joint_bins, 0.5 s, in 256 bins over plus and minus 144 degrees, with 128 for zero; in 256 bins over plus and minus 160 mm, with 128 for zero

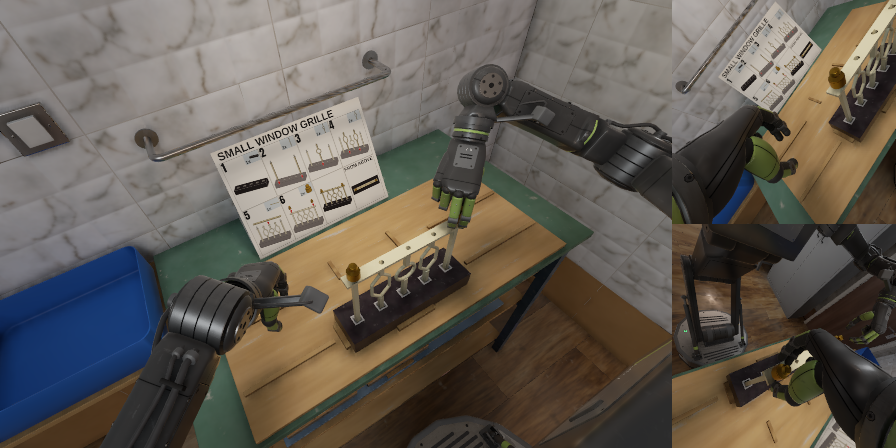R joints 73 34 -55 89 112 -103 -68, 427 -122 239, 1 0 -100, -61 79 0, 34, tips 14 22 124, 24 72 125, 6 71 125, -10 40 66, -21 40 59. L joints 86 76 -77 124 80 -64 25, 433 260 233, -1 -1 -100, -90 44 0, 37, tips 15 -21 124, 24 -73 125, 6 -73 126, -10 -40 66, -22 -39 59. Torso joints 451. Base. Camera 132 265 731, 61 -27 -74, -49 -87 -10

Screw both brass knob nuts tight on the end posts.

128 128 128 128 128 128 128 93 128 128 128 128 128 128 128 128 128 128 128 128 128 127 129 135 113 127 133 117 104 170 102 128 128 128 128 128 128 128 128 128 128 128 128 128 128 128 127 128 128 128
